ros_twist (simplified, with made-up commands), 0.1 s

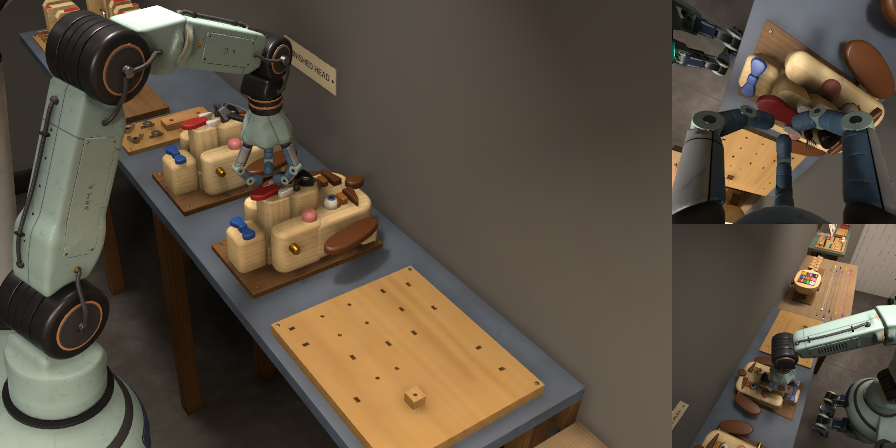R 389 212 165, 0 0 -100, 99 14 0, 22, tips 0 -20 132, 16 9 132, -16 9 132. Base. Camera -16 -933 957, 35 73 -59, 91 -42 2

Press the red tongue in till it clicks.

twist: {linear: {x: 0.008, y: 0.000, z: 0.151}, angular: {x: 0.00, y: 0.00, z: 0.00}}
gripper: {position: 0.030}
thumb: {thumb_x: 0.000, thumb_y: 0.000, thumb_z: 0.000}
index: {index_x: 0.000, index_y: 0.000, index_z: 0.000}
middle: {middle_x: 0.000, middle_y: 0.000, middle_z: 0.000}
cmd_vel: {linear: {x: 0.000, y: 0.000}, angular: {z: 0.00}}
